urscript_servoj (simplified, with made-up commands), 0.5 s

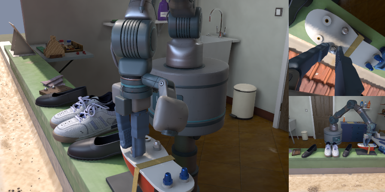R joints -21 48 84 0 48 32, 622 230 144, 0 0 -100, 19 98 -1, 23. Torso joints 327. Base. Camera 1060 598 470, -74 -59 -33, -62 79 -1
servoj([-0.3715, 0.8330, 1.4724, -0.0034, 0.8380, 0.5672])
rq_move(189)
set_torso([0.327])
set_base([0.000, 0.000, 0.0000])

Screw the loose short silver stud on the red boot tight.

servoj([-0.3683, 0.8131, 1.5153, 0.0033, 0.8220, -0.6376])
set_base([0.000, 0.000, 0.0002])
